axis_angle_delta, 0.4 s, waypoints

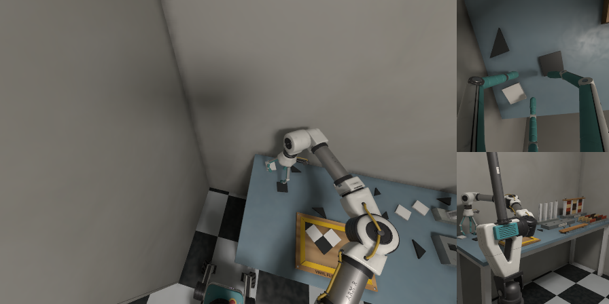R 731 -162 51, 2 -2 -100, -79 62 -2, 74, tips 0 -43 200, 37 22 200, -37 22 200. Base. Camera 280 9 861, 54 13 -83, 23 -97 -1

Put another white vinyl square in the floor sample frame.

position: 6.1 4.1 -1.3; rotation: 0.14 0.09 -0.99 6.0; gripper: 7.4; thumb: 0.0 0.0 0.0; index: 0.0 0.0 0.0; middle: 0.0 0.0 0.0
base: 0.0 0.0 0.0
